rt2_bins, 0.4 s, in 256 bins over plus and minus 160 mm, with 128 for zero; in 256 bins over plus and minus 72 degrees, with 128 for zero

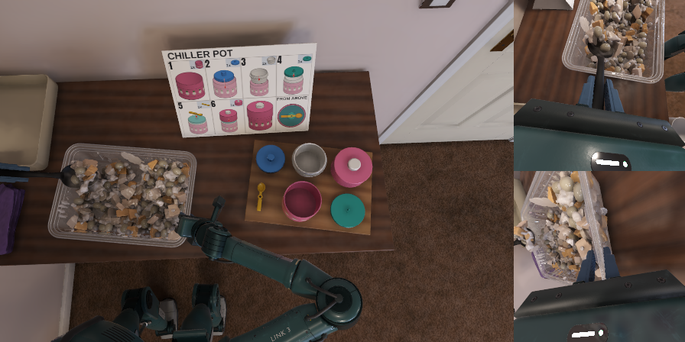R 397 -164 948, 41 49 -77, -11 -81 -58, 16. L 531 263 1029, 4 -71 -71, -98 12 -17, 19. Base. Camera 263 -361 1904, 26 -1 -97, -6 -100 0

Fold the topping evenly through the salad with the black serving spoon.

0 128 128 128 128 128 128 255 123 100 163 170 90 94 234 128 128 128
